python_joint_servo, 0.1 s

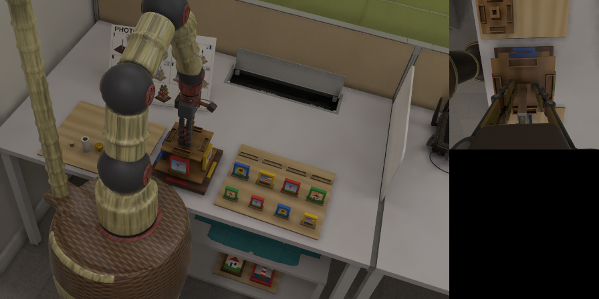R joints -17 10 50 94 -1 27 -90, 483 134 159, -1 -1 -100, 95 30 -2, 44. Torso joints 311. Base. Camera -556 -586 1454, 60 33 -73, 56 -82 9
arm.servo_j([-0.290, 0.167, 0.869, 1.645, -0.016, 0.473, -1.572])
arm.gripper.move(0.044)
torso.move(0.311)
base.move(0.000, 0.000, 0.000)

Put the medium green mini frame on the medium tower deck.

arm.servo_j([-0.289, 0.146, 0.858, 1.657, -0.017, 0.493, -1.572])
arm.gripper.move(0.030)
